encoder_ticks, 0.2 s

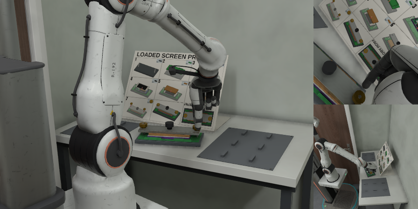R joints 1 3 120 34 44 -86, 568 104 74, -1 3 -100, 75 67 1, 21, tips 21 37 177, 22 96 178, 9 62 105, -14 57 94, -30 56 84. Torso joints 433. Base. Camera -497 -710 519, 70 66 -27, 68 -73 -3
2061,2084,3410,2435,2546,1072,21,21,37,177,22,96,178,9,62,105,-14,57,94,-30,56,84,433,0,0,2048

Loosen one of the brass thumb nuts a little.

2026,2050,3449,2400,2441,1245,21,21,37,177,21,96,178,9,62,105,-14,57,93,-30,56,84,433,0,0,2048
